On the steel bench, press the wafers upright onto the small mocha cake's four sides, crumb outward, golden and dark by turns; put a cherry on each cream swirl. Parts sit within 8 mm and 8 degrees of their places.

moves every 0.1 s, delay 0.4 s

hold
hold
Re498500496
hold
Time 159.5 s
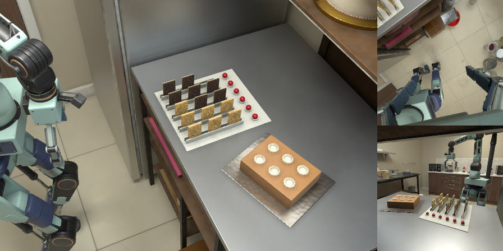C551 R422721414499600501514501401138e352623458

Re496501493
hold
Re495501493
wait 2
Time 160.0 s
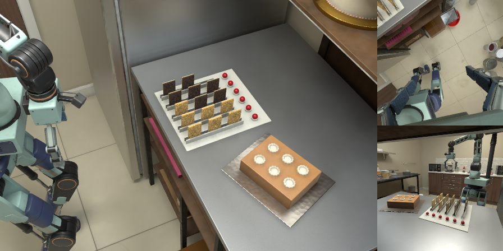C551 R422721414499600501514501401138e351623457

hold
hold
B501499501
B506495504
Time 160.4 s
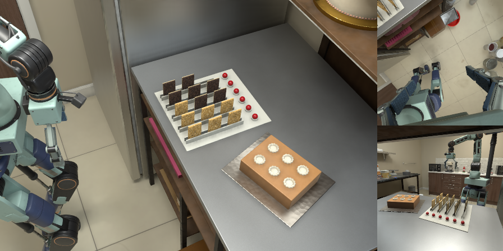C551 R422721414499600500514501401138e350624455

B512490508
B519484513
B526479518
B532475522
B536471525
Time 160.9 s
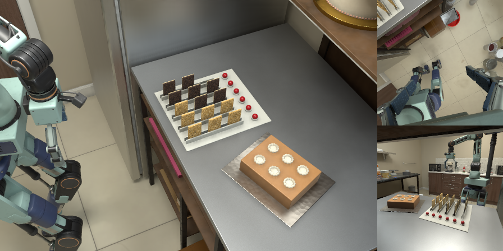C551 R423721414499600500514500401138e350624454

B540468528
B543467529
B544466530
B543466530
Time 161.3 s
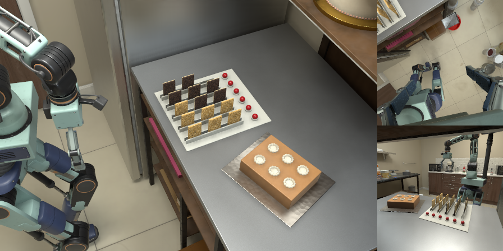C551 R437721411499600500519500402138e362624447

B544465531
B541468528
B538470526
B534473524
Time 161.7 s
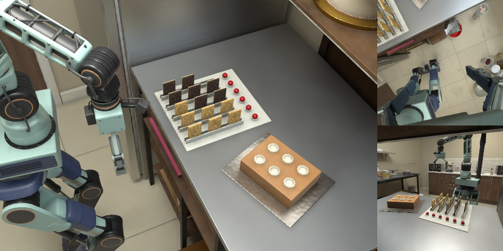C551 R461721408499600500527501404138e384624437

B529477521
B523481516
B516486511
B510492507
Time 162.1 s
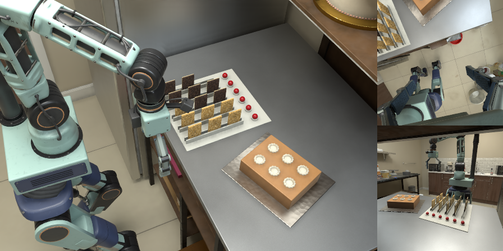C551 R486721406499600500536501407138e406624429

hold
hold
hold
hold
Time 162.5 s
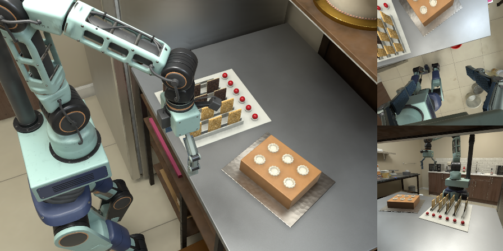C551 R500721407499600500540501409138e419624425

hold
hold
R503503507500500500460
R506506516500500500460
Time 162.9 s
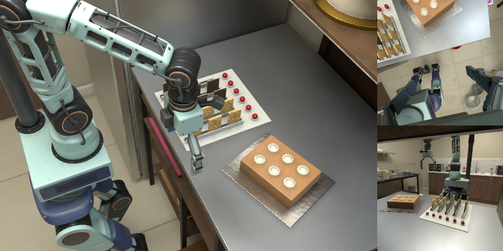C551 R501721407499600500541501409138e420624425

R509509524500500500460
R511511529500500500460
R514513534500500500460
R515514538500500500460
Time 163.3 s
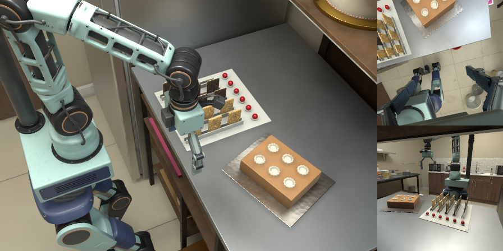C551 R502722409499600500541501409135e421624425

R516516542500499499460
R517517545501499499460
R518518547501500500460
R519518547501500500460
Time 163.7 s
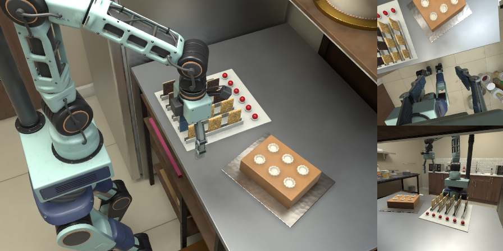C551 R507727422499600500541500409083e426623429

R520518548501500499467
R519519549
R519519549
R519518548
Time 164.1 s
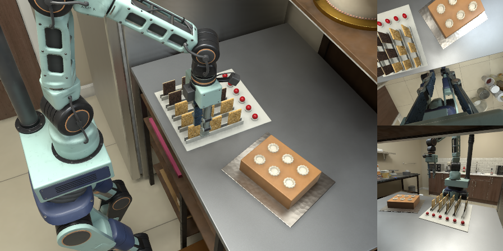C551 R515735441498600500541500409025e436624438

R519517547
R518517546501499499522
R517516543
R516515540
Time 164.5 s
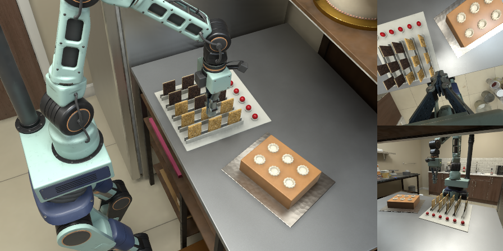C551 R523743462499600500541500409000e447627451

R514514536e513516525
R512512531
R510509525
R508507518
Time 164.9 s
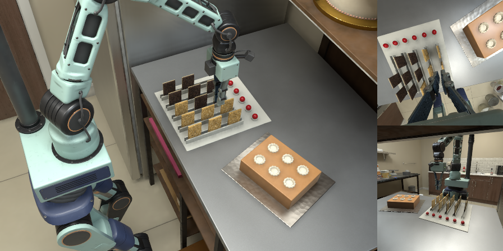C551 R530750481499600500542500409014e456634463

R504504510
hold
hold
hold
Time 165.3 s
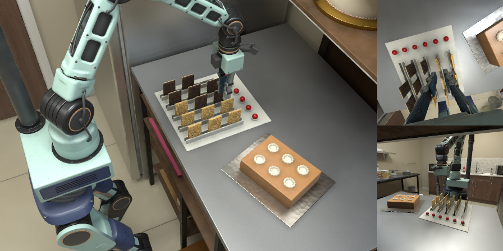C551 R535755494499600500542500409022e462640473

R506513500500501500500
R510526501499502501500
R508529501
R503522500
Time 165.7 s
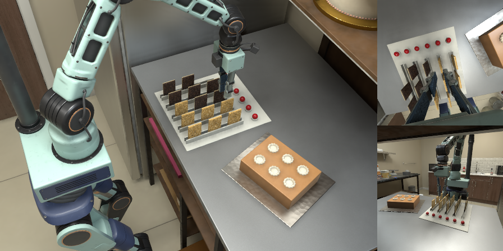C551 R536756495500600500542500409022e463642474

R500513499
R500508500
R500504500
hold
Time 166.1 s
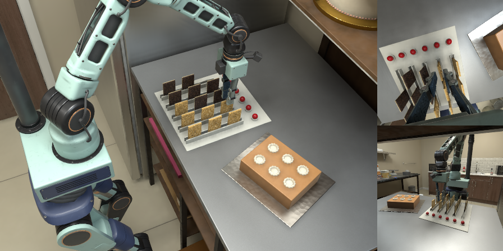C551 R539765496498600499540500408022e468647477

hold
R500500500500500500486
hold
hold
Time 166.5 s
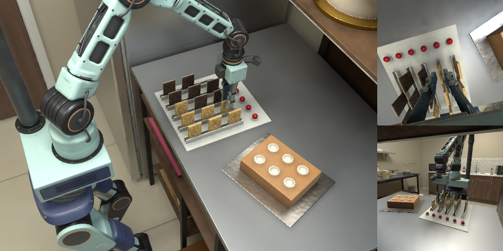C551 R539768496499600499540500408022e470648478

hold
hold
hold
R500494500
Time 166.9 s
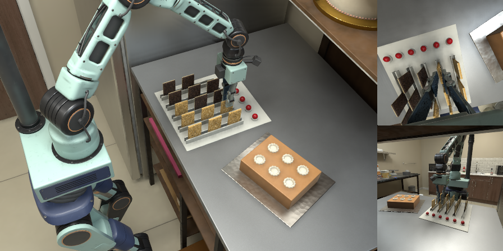C551 R539768496499600499540500408013e469648478

R500488500
R500483500
R500481499
R497475493501504500500
R494469486501508500500
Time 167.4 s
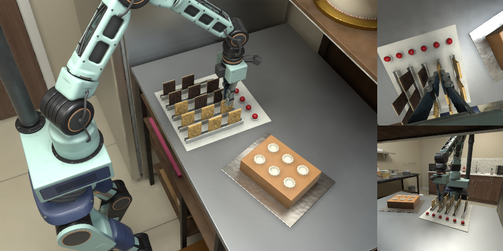C551 R539767496499600499540500408007e469648478

R492466477501513500500
R491469470501517501500
R492476461501522502500
R493485454500526502500
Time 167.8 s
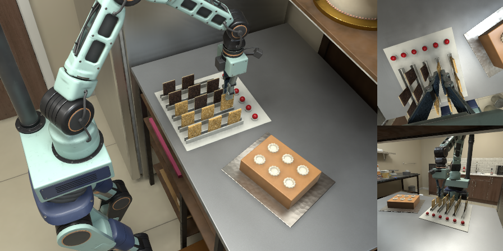C551 R538757494499600500536501407007e466644475

R496496449499528502500
R498504445498530502500e502498494
R502512443498531502500
R505518443497530501500
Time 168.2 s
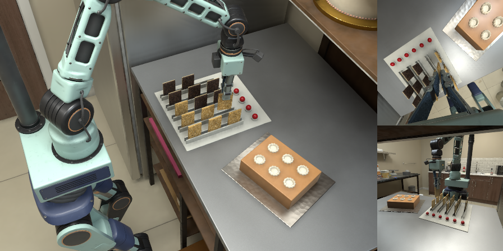C551 R534745479499600502509502400007e459636466

R509522445497528500500
R512524448498526500500
R517525455498521499500
R521524464499516498500
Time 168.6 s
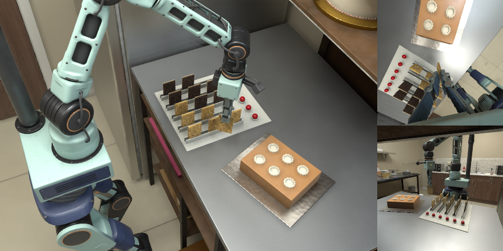C551 R534748456497600501465500406007e459634462

R522521474500511497500
R521517482500507497500
R513510490
R504503497500501499500
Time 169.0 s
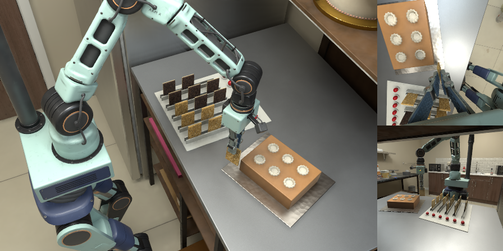C551 R540758435497600500434498425007e470640461

hold
hold
hold
hold
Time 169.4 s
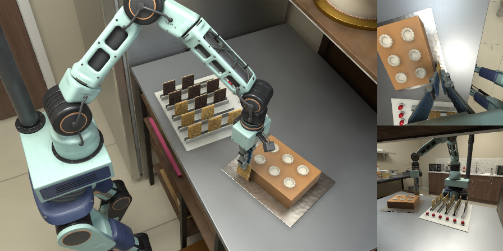C551 R547764428499600500428500431007e480646459

R501504504500501501500
R501507507500502501500
R503507507
R504504505
R505502505
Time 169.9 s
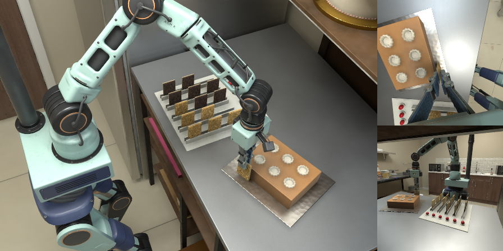C551 R547764428500600500427500431007e480646459

R505501505
R503501503
hold
hold
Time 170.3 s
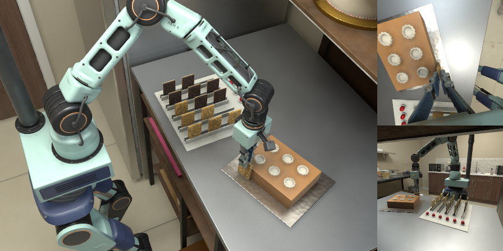C551 R548767431499600500426500433007e482648461

R502500501
R501500500500500500510
hold
hold
hold
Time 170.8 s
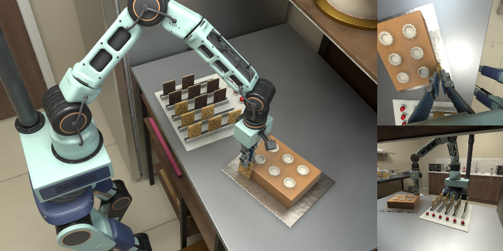C551 R549767432499600500426499433007e482649461

hold
R499496500
R499490499e495496501
R499485499e493495501
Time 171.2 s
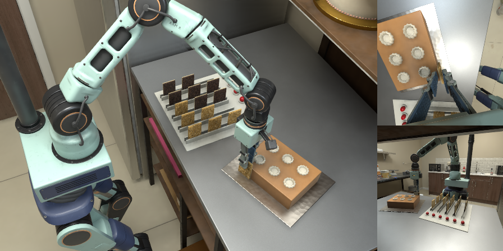C551 R549767432498600500426499433017e482649461

R499484503501499500505e492494501
R497486513500494500500
R495489527500488500500
R492493541500482500500
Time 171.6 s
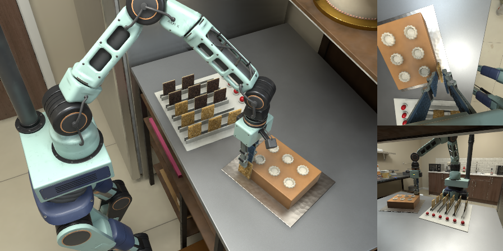C551 R549764431499600500426499433017e481648461

R490496549500478500500
R489498557500474500500
R488500561500472500500
R487501564500470500500
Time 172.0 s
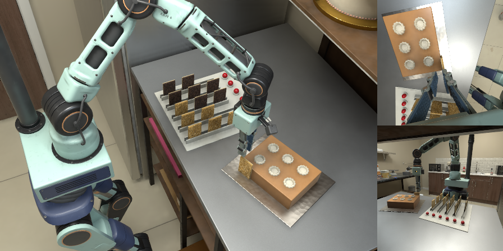C551 R547758439499600500435500424017e476645463

R487503562500470500500
R488503563501470500500
R488504561501471500500e492504517
R488504557500473499500
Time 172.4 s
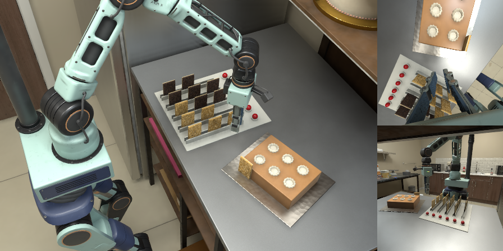C551 R542758464499600500469500405022e469642468

R488505554500475499500
R491504545500480500500
R493504534501485500500
R497502519501492500500
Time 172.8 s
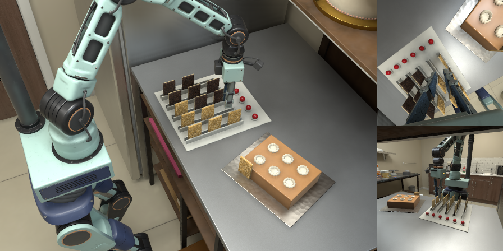C551 R537759490500600500513500401022e464642474

R499500506
hold
hold
R500512499500500501500
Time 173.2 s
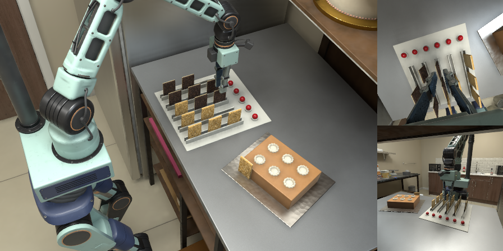C551 R533761508500600499540499408022e463645480

R500522499500500502500
R501520500
R501510500
hold
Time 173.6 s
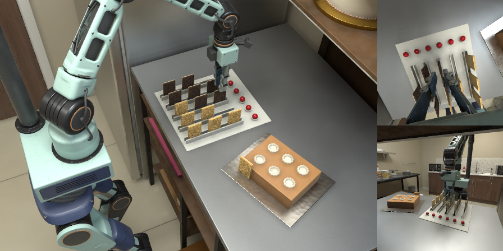C551 R533761508500600500540500408022e463645480

hold
R500500500
R500500500500500500486
hold
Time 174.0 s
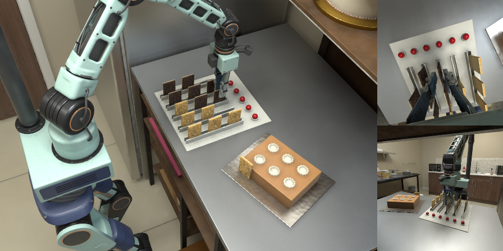C551 R533768508498600500540500408022e466649482

hold
hold
hold
hold
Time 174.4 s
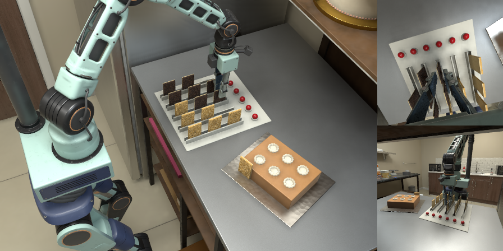C551 R533769508498600500540500408021e466649482

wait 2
R500494500
R500488500
R500484500
R500482498500501500500
R503477486499505499500
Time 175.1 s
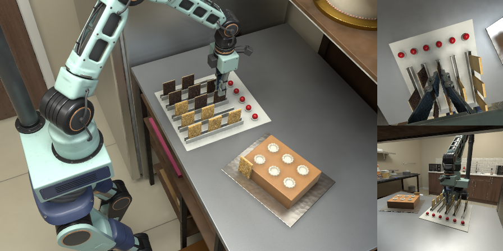C551 R533768508498600500540500408007e467649482

R506472472499510499500
R508469459499515500500
R508470450499520500500
R506474445499523500500
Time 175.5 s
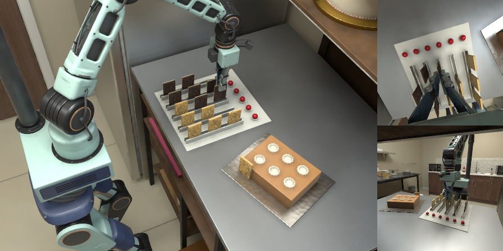C551 R533761507499600500539500408007e464646480

R504477440498526500500e493489484
R503484439497528501500
R503489440497529501500
R504494438497529500500
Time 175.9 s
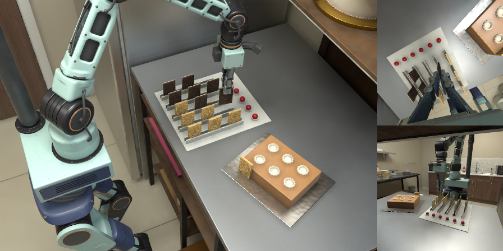C551 R536748489500600499515499401007e461640472

R505499436497528500500
R507506437498526500500
R511512439498524500500
R515519444499520499500
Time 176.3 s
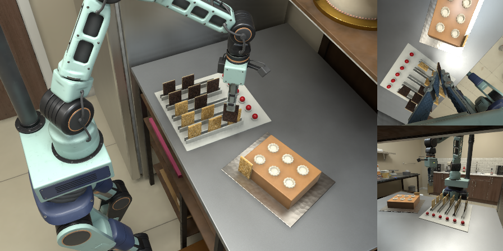C551 R538742463498600496473496404007e459636465

R519526450500516498500e534519494
R523532460502512498500
R525536471502508497500
R523537483502504497500
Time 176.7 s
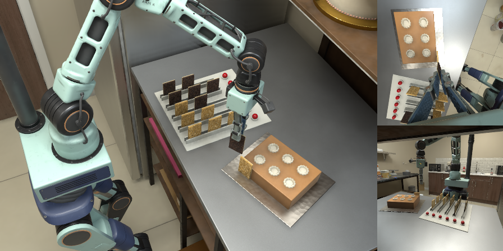C551 R542745436496600495439493421007e466637461

R518532494502502497500
R510519500
hold
hold
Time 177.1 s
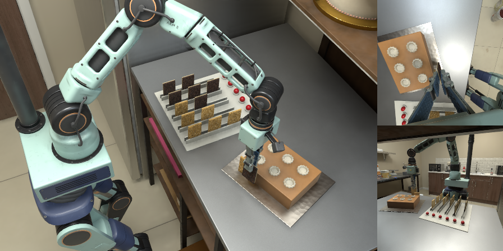C551 R551759420498600498427497432007e481647457

hold
hold
hold
R504502504501500501500
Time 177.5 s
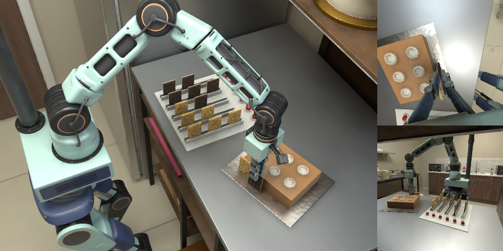C551 R555766420500600500426500433007e488652455

R507504508
R508504509
R506502507
R503501503
hold
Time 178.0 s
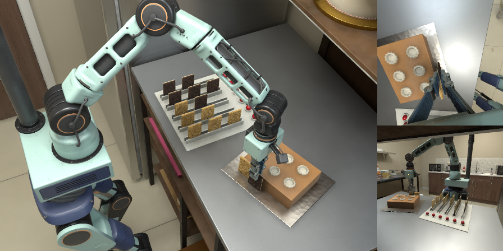C551 R555766420500600500426500433007e488652455

hold
R501501502
R501501501501499500510
hold
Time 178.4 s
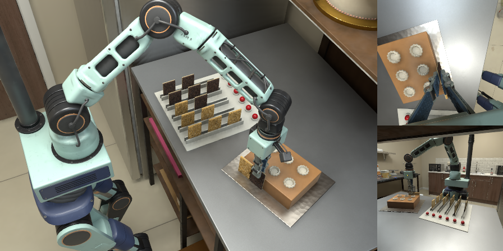C551 R557767422499600500426499433007e489654456

R500500500
hold
hold
R500495499
R499490499
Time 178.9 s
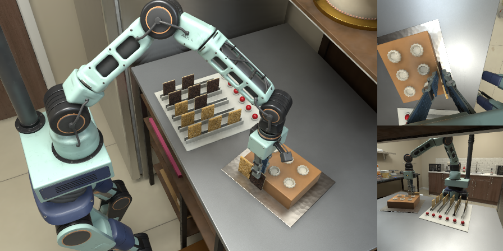C551 R558767423498600501427499432017e490654456

R499485500
R499484503500499500505
R498486513500493500500
R495489526500485500500
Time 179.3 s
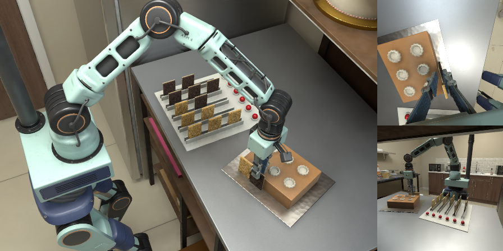C551 R558767423498600501427499432017e489654455

R491494538500477500500
R489496548500472499500e481489515
R489499553500469499500
R487501558500466500500
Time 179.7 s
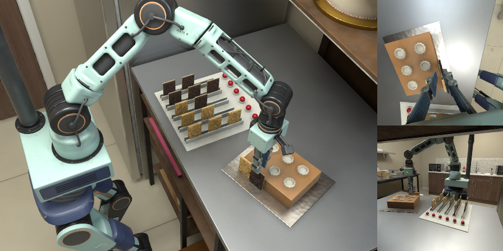C551 R557760425499600501430500429022e486650456

R487503559500466500500
R487503558500466500500
R488504555500468500500
R489505551500471500500
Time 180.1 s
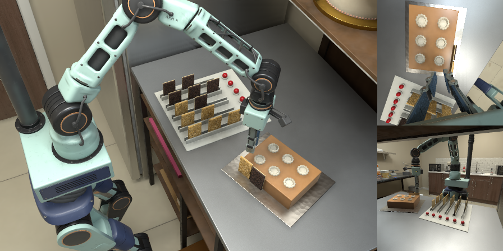C551 R553758444500600501462500407022e478646461

R491504543500475500500
R493503532500481499500
R497502518501490500500
R499501506501497500500
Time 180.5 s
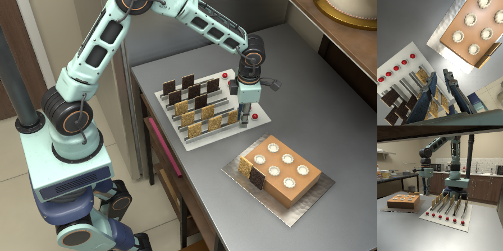C551 R547760469500600500512500401022e472644467

hold
hold
hold
hold
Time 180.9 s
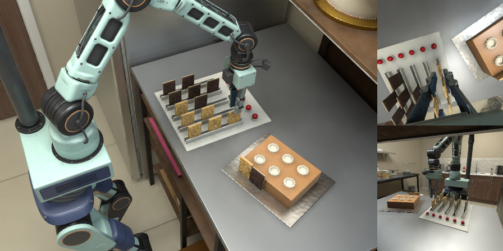C551 R544761483500600500540500408022e471644470

hold
hold
hold
hold
